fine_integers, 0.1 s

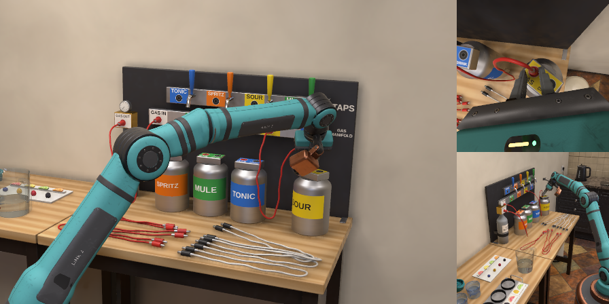R 640 -773 1007, 55 1 -83, 5 -100 1, 24. Camera -1212 -557 1493, 97 2 -24, 3 -100 3
63991,-77281,100704,-30057,-757,-9085,2437

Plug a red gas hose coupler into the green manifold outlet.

63491,-77413,101553,-30006,-745,-9196,2437
